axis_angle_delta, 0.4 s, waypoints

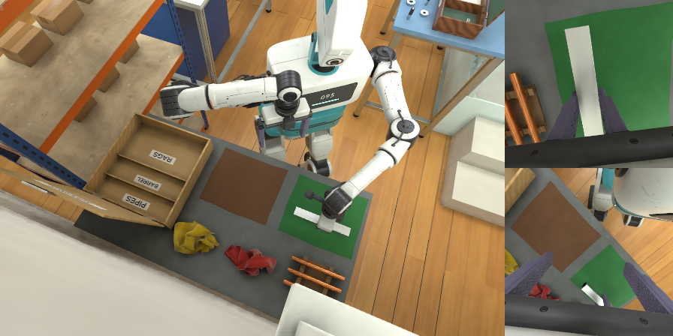R 241 -187 1127, 0 0 -100, 0 100 0, 128. L 498 -95 880, 1 0 -100, -78 62 -1, 32. Base. Camera 691 -392 1983, -40 9 -91, 26 97 -2

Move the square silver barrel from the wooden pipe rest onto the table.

right position: 0.0 0.1 0.0; rotation: -0.97 -0.19 0.13 0.1
left position: -3.9 3.9 -1.9; rotation: -0.10 0.63 0.77 0.9; gripper: 0.0
